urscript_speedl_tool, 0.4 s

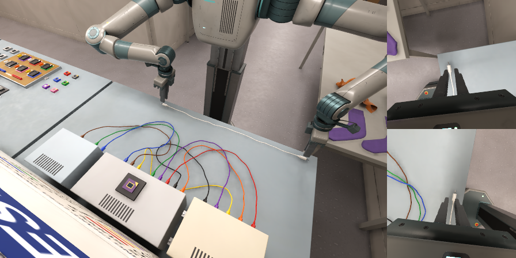R -158 658 736, -16 99 7, 43 1 90, 19. L 506 660 397, 15 98 -8, -48 0 -88, 19. Base. Camera 729, 1 78 62, 100 -1 0

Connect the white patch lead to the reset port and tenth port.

speedl(in_tool([0.000, 0.005, 0.006, 0.00, 0.00, 0.00]), a=5) # right
rq_move(216) # right
speedl(in_tool([0.001, -0.002, 0.005, 0.00, 0.00, 0.00]), a=5) # left
rq_move(216) # left
set_base([0.000, 0.000, 0.000])
